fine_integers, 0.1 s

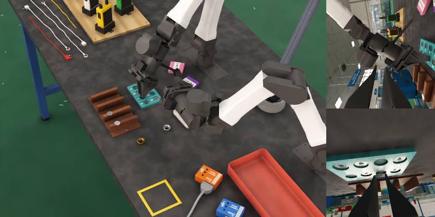R 358 -275 874, 62 3 -78, -4 100 0, 18. L 319 -128 1023, -11 -99 3, 31 -7 -95, 16. Camera 1095 893 2207, -40 -57 -71, -82 57 1
35770,-27495,87402,-479,24705,198,1804,31855,-12833,102308,4529,20383,-21416,1600

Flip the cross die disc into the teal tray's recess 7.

35766,-27493,87400,-379,24710,224,1701,31851,-12836,102282,4525,20390,-21415,1602
